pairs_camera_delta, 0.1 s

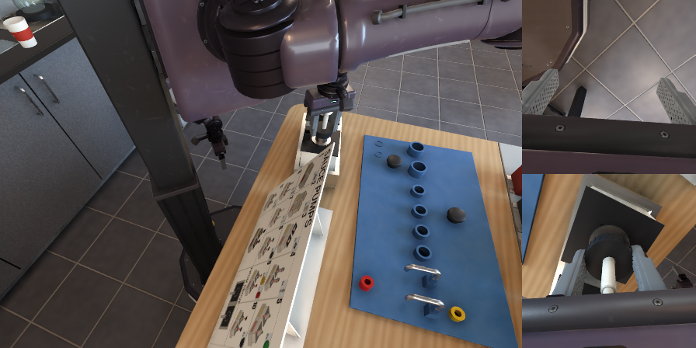R 168 -122 754, 3 62 78, -96 23 -15, 48. L -185 -74 1261, 3 62 78, -36 -72 59, 110. Base. Camera 1478, -3 -62 -78

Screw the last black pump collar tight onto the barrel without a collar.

R: position x=+0 y=+0 z=-1 rotation rx=+0.1 ry=+2.2 rz=+2.8 grip=-6 | L: position x=+0 y=+0 z=+0 rotation rx=+0.1 ry=+0.0 rz=+0.0 | base forward=+0 left=+0 turn_left=+0.0
